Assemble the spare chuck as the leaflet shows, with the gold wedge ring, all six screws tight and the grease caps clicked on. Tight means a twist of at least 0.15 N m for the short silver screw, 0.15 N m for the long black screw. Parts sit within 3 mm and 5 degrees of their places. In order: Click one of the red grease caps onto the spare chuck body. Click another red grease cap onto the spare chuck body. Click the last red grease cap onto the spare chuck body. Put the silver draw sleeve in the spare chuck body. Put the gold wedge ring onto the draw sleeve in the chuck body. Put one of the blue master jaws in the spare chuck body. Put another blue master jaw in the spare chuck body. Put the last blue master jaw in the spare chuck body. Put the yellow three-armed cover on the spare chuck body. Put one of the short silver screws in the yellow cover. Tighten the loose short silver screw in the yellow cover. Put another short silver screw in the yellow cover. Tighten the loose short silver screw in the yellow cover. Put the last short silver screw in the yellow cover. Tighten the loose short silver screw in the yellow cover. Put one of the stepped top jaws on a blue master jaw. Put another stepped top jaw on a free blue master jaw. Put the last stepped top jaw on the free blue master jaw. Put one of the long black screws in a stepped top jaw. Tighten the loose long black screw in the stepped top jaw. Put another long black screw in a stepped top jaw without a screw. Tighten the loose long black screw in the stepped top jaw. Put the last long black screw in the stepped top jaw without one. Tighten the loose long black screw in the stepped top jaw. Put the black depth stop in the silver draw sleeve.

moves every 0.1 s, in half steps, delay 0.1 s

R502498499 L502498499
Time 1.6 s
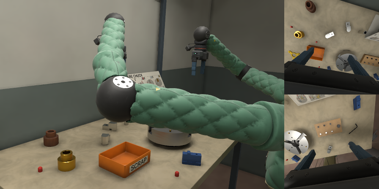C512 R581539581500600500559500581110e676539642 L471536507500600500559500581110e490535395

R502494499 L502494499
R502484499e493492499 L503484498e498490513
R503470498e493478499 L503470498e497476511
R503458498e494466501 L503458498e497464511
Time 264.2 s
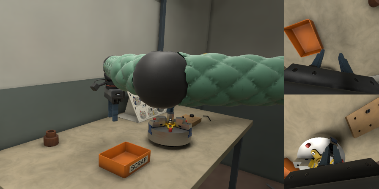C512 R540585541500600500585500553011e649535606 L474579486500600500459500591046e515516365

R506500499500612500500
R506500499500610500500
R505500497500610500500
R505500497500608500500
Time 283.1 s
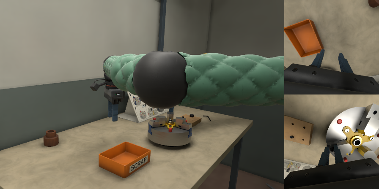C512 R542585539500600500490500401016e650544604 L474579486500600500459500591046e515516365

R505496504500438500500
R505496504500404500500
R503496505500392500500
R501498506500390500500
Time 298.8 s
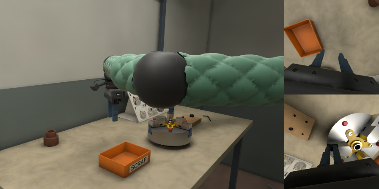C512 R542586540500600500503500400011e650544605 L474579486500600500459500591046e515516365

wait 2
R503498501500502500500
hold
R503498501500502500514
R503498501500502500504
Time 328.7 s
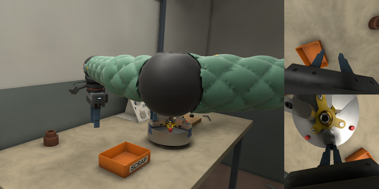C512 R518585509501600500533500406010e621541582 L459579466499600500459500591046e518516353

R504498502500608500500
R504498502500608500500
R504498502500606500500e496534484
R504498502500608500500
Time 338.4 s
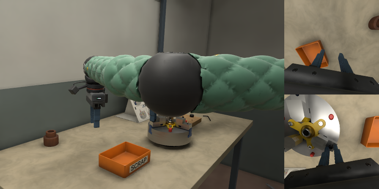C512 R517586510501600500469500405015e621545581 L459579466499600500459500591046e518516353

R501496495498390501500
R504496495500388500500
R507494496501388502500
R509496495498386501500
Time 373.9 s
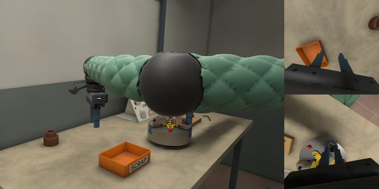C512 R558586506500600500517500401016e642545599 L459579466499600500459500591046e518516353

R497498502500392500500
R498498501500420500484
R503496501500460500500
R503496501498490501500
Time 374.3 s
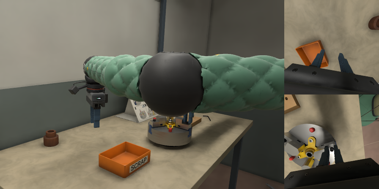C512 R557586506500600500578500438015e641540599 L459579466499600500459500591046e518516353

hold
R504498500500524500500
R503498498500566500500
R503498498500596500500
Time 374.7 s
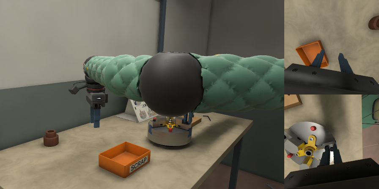C512 R557586506500600500577500436012e641541600 L459579466499600500459500591046e518516353

R503498498500606500500
R503498498500606500500
R502498496500610500500
R501498497500614500500
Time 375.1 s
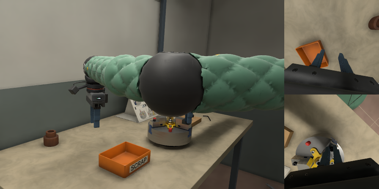C512 R557586506500600500513500401012e641545599 L459579466499600500459500591046e518516353

R501498497500610500500
R501498497500612500500
R501498497500614500500
R499498498500612500500
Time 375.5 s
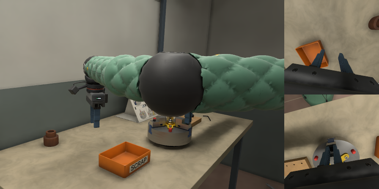C512 R557586505500600500434500425012e641550597 L459579466499600500459500591046e518516353

R499498498500610500500
R499498498500610500500
R500498500500612500500
R500498500500596500514e495522487
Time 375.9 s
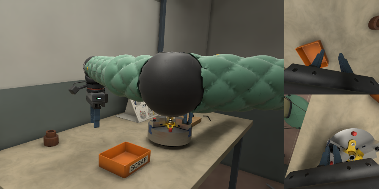C512 R556586505500600500400500499012e641557594 L459579466499600500459500591046e518516353

R502498499500552500504
hold
hold
hold
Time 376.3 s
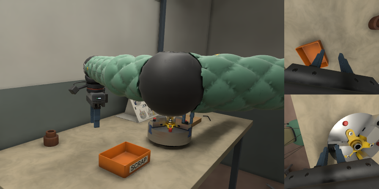C512 R556586504500600500409500542019e641560593 L459579466499600500459500591046e518516353

hold
R504496500500482500500
R505496497500438500500
R505496497501402502500
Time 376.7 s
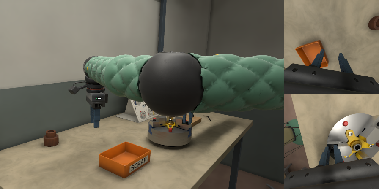C512 R556586505500600500407500538015e641559593 L459579466499600500459500591046e518516353

R508496498501390502500
R509496500500388500500
R510496501500388500500
R509496504500388500500
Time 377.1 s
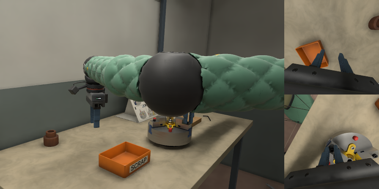C512 R557586504500600501408500462016e640553595 L459579466499600500459500591046e518516353

R507498505500390500500
R506498506500388500500
R503496505500392500500
R501496506499392498500
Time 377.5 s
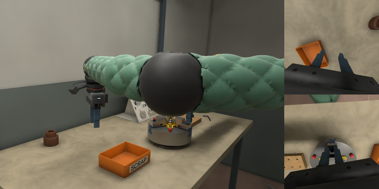C512 R558586505500600501467501406016e641547598 L459579466499600500459500591046e518516353

R500496504499394498500
R500496504498396501500
R499498503498394501500
R499498503500400500484
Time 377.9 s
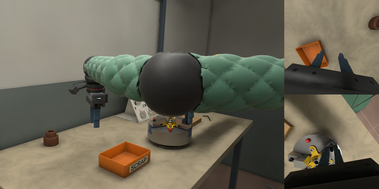C512 R557586506500600500545500411016e641542599 L459579466499600500459500591046e518516353

R500496500500438500500
hold
hold
R503496501498508501500
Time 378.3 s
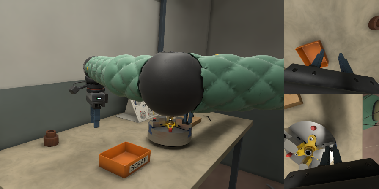C512 R557586506500600500581500441011e641539600 L459579466499600500459500591046e518516353

R502496499498544501500
R503496498500584500500
R503496498500604500500
R503496498500606500500
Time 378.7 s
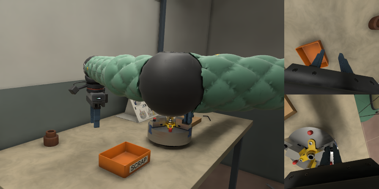C512 R557586506500600500558500418010e641541599 L459579466499600500459500591046e518516353

R501496497501606502500
R501496497501608502500
R502496496500610500500
R501496497500612500500
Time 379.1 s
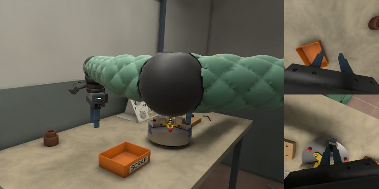C512 R557586505500600500483500401010e641546598 L459579466499600500459500591046e518516353

R501496497500610500500
R499496498500612500500
R499496498500612500500
R500496500500612500500
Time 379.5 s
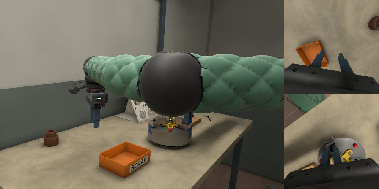C512 R556586505500600500415500447010e641552596 L459579466499600500459500591046e518516353

R500496500500612500500
R500496500500610500514
R502496499500580500505
R503496501500534500500
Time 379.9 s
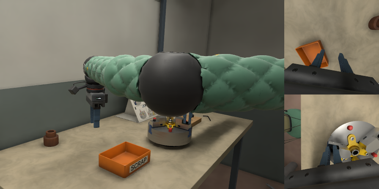C512 R556586505500600500404500527010e641559594 L459579466499600500459500591046e518516353

hold
hold
hold
hold
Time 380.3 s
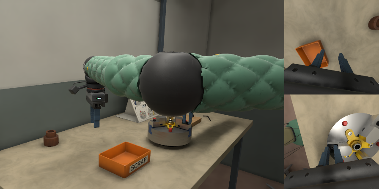C512 R556586505500600500409500542015e641560593 L459579466499600500459500591046e518516353

hold
R505498497500454500500
R506498494500408500500
R507496496500390500500
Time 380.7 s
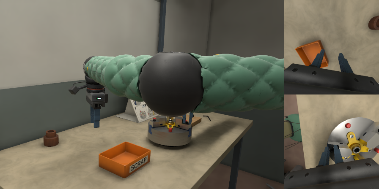C512 R556586504500600500402500519015e641559593 L459579466499600500459500591046e518516353

R509496500500390500500
R510496501500388500500
R509496504500388500500
R507496505498388501500
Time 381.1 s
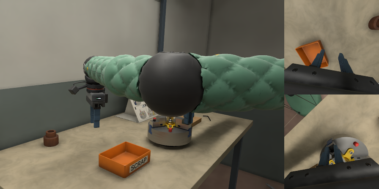C512 R557586504500600501420501440015e640552596 L459579466499600500459500591046e518516353

R507498505498390501500
R504498507500392500500
R501496506500392500500
R500496504500394500500
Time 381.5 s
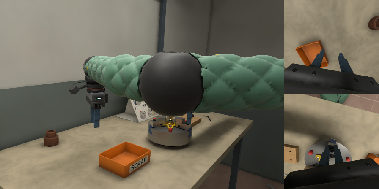C512 R558586506500600500491500400015e641546598 L459579466499600500459500591046e518516353

R500496504498394501500
R499496503498394501500
R499498503500394500485
R501498502500426500500
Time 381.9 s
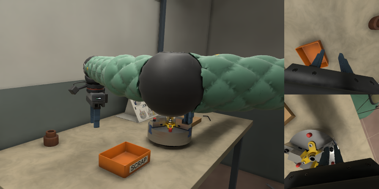C512 R557586506500600500565500424015e641542600 L459579466499600500459500591046e518516353

R502496499500468500500
hold
R503496501498502501500
R503496498498534501500
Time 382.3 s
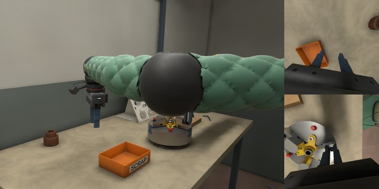C512 R557586506500600500581500442011e641540600 L459579466499600500459500591046e518516353

R503496498500576500500
R503496498500598500500
R503496498500606500500
R503496498500608500500
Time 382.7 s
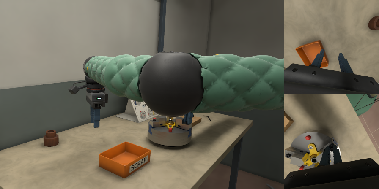C512 R557586506500600500538500407011e641542599 L459579466499600500459500591046e518516353

R501496497500608500500
R501496497501608502500
R501496497501610502500
R501496497500612500500
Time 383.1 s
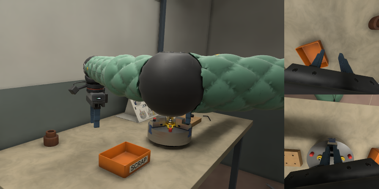C512 R557586505500600500459500409011e641547598 L459579466499600500459500591046e518516353

R501496497500612500500
R501496497500610500500
R500496500500612500500e493522488
R500496500500614500500
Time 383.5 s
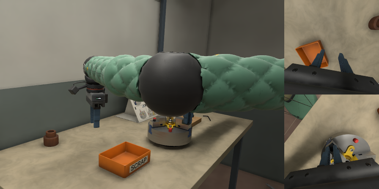C512 R556586505500600500405500470012e641553596 L459579466499600500459500591046e518516353

R500498500500612500500
R502498499500592500515
R503498498500548500505
hold
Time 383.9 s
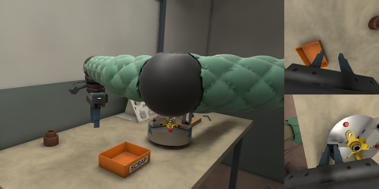C512 R556586504500600500408500540023e641558594 L459579466499600500459500591046e518516353

hold
hold
hold
R503498501500480500500
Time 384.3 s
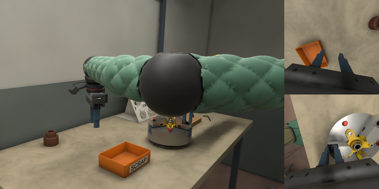C512 R556586505500600500409500542016e640559593 L459579466499600500459500591046e518516353

R503498498500440500500
R504498495500410500500
R507498496500400500500
R509496500498400501500
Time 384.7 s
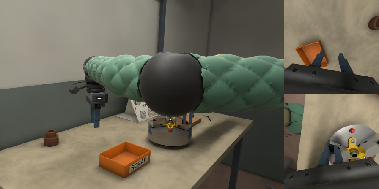C512 R556586504501600500400501495016e640556594 L459579466499600500459500591046e518516353

R510496501498402501500
R509496504500398500500
R506498503500398500500
R505498504498402501500
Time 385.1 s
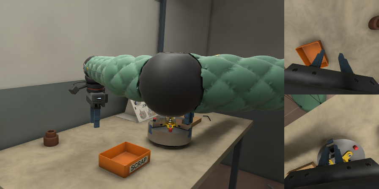C512 R557586504500600500431501428016e641550597 L459579466499600500459500591046e518516353

R506496506498402501500
R504496507500400500500
R500496504500400500500
R499496503500418500484
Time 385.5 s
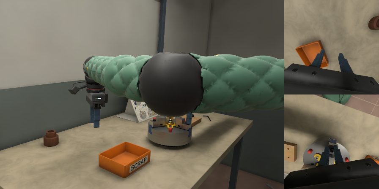C512 R558586506500600500498500400016e641545599 L459579466499600500459500591046e518516353

R500498500499460503500
hold
R502498499500498500500
R502498499500520500500
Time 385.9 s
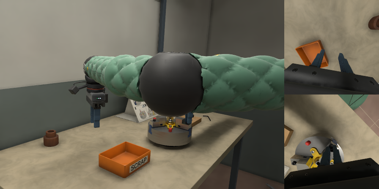C512 R557586506500600500525500403011e641543599 L459579466499600500459500591046e518516353

R501498497500564500500
R501498497500598500500
R501498497500612500500
R501498497501616502500
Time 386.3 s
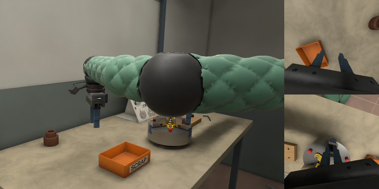C512 R557586505500600500476500403012e641546598 L459579466499600500459500591046e518516353

R501498497501616502500
R501498497500610500500
R499498498500608500500
R500498500500602500500
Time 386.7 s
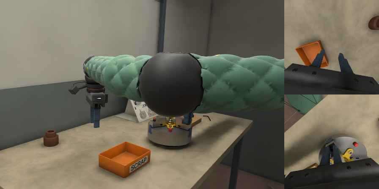C512 R556586505500600500412500453011e641551596 L459579466499600500459500591046e518516353

R502498499500568500500
hold
R503498501500506500500
hold
